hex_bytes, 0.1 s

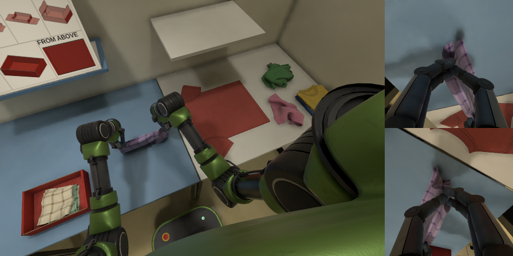R -130 743 437, 1 100 -1, 81 -1 -59, 0, tips 0 -11 144, 12 0 145, -12 0 145. L -314 744 353, 0 100 0, 5 0 100, 0, tips 0 11 143, 12 1 145, -12 2 144. Base. Camera 842, 0 86 50, 100 0 0

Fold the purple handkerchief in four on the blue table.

7DC83683E800800800FFF8008008008008008008008008007DC7C683D800800800FF0800800800800800800800800800800800800
